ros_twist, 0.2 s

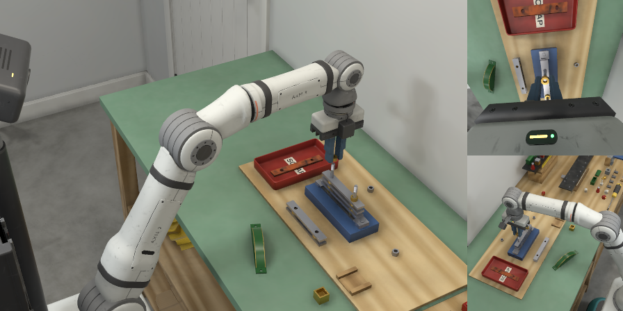R 634 63 151, 0 0 -100, 100 1 0, 16. Base. Camera -149 -980 1154, 36 70 -62, 89 -46 -1

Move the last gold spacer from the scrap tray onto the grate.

twist: {linear: {x: 0.001, y: 0.000, z: -0.037}, angular: {x: 0.00, y: 0.00, z: 0.00}}
gripper: {position: 0.000}
cmd_vel: {linear: {x: 0.000, y: 0.000}, angular: {z: 0.00}}
